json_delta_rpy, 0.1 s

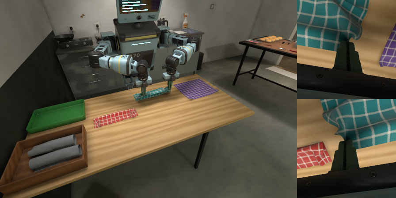R 519 -113 109, -5 0 -100, 2 100 0, 2. L 516 98 108, -7 0 -100, 1 100 -1, 3. Base. Camera 1342 -362 681, -76 26 -59, 35 94 -4

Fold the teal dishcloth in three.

{"right": {"position": {"x": 4.9, "y": 0.0, "z": -4.1}, "grip": 0.00}, "left": {"position": {"x": 4.8, "y": -0.1, "z": -4.2}, "grip": 0.05}}
